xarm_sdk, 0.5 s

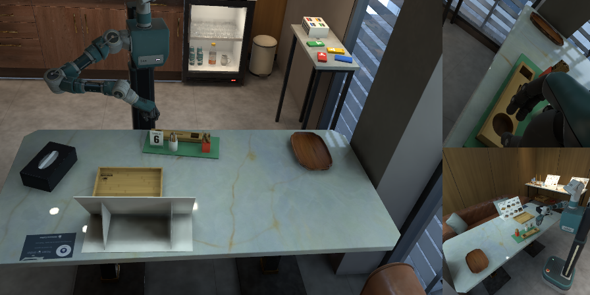R 378 -46 869, 4 15 -99, 25 96 16, 22, tips 15 28 124, 24 65 125, 6 65 125, -10 40 66, -21 39 60. Base. Camera 2006 -353 2065, -71 31 -64, 33 94 9
arm.set_servo_cartesian([378.3, -46.2, 869.3, 170.9, 0.1, 165.4])
arm.set_gripper_position(196)
arm.move_thumb(15.2, 27.9, 124.4)
arm.move_index(23.9, 64.9, 125.1)
arm.move_middle(5.8, 65.1, 125.1)
arm.move_ring(-10.1, 40.4, 65.9)
arm.move_little(-21.1, 39.3, 59.7)
base.move(0.0, 0.0, 0.0)

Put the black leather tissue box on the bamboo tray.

arm.set_servo_cartesian([378.5, -46.2, 869.2, 171.0, 0.1, 165.4])
arm.set_gripper_position(195)
arm.move_thumb(14.7, 27.3, 124.2)
arm.move_index(23.9, 64.6, 125.1)
arm.move_middle(5.8, 64.8, 124.8)
arm.move_ring(-10.2, 40.3, 65.6)
arm.move_little(-20.8, 39.4, 59.8)
base.move(-21.1, -47.4, 0.0)
